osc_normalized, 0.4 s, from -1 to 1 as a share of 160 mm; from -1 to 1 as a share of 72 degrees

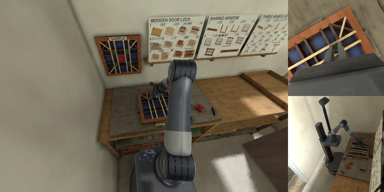R 600 -8 97, 24 44 -86, 96 -25 14, 14. Base. Head -8 48. Camera 20 142 769, 66 -10 -74, -15 -99 0

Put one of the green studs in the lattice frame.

[0.005, 0.011, -0.009, -0.007, 0.002, -0.007, 1.00, 0.000, 0.000, 0.000, 0.000, 0.000]
